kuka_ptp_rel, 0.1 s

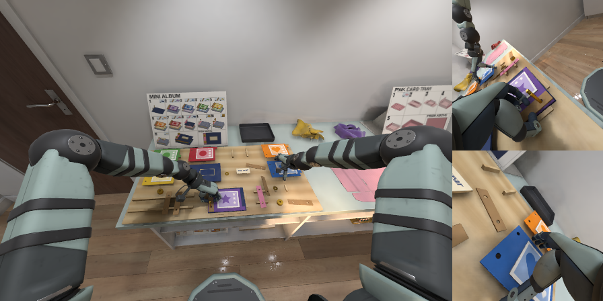R joints 122 31 13 95 9 10 -31, 585 -300 18, 1 0 -100, 100 1 1, 81, tips 13 -24 96, 18 102 96, 3 102 97, -11 103 94. L joints 116 14 25 99 -10 -27 -79, 434 40 16, -19 -1 -98, -5 100 0, 9, tips 14 -23 91, 15 -53 93, 5 -38 54, -8 -36 48. Torso joints 680. Base. Camera 136 -6 616, 70 -4 -71, -6 -100 0

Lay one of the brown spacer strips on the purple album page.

R: SET_thumb({thumb_x 0.0, thumb_y 1.5, thumb_z 1.0})
R: SET_index({index_x 0.0, index_y -2.0, index_z 1.1})
R: SET_middle({middle_x 0.0, middle_y -1.5, middle_z 1.0})
R: SET_ring({ring_x 0.0, ring_y -1.5, ring_z 1.0})
L: PTP_REL {A1 0.05, A2 0.05, A3 -0.03, A4 0.02, A5 -0.01, A6 -0.05, A7 -0.02}
L: GRIP(8.1)
L: SET_thumb({thumb_x -0.4, thumb_y 1.5, thumb_z 0.5})
L: SET_index({index_x -0.8, index_y -1.6, index_z 0.5})
L: SET_ring({ring_x 0.1, ring_y 0.4, ring_z -1.5})
